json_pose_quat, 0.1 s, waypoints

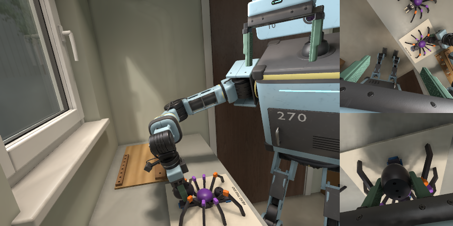R 487 -302 841, -19 16 -97, -66 -75 0, 55. L 431 -33 1271, 0 0 -100, 0 -100 0, 110. Base. Camera 888 70 1290, -69 -68 -27, -67 73 -12
{"right": {"position": [0.487, -0.302, 0.841], "rotation": [0.043, -0.929, 0.349, 0.117], "gripper": 0.055}, "left": {"position": [0.431, -0.033, 1.271], "rotation": [0.001, -1.000, -0.001, 0.000], "gripper": 0.110}, "base": [0.000, 0.000, 0.000]}

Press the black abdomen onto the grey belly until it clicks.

{"right": {"position": [0.487, -0.302, 0.830], "rotation": [0.041, -0.929, 0.349, 0.114], "gripper": 0.046}, "left": {"position": [0.430, -0.033, 1.272], "rotation": [0.000, -1.000, -0.001, 0.000]}, "base": [0.000, 0.000, 0.001]}
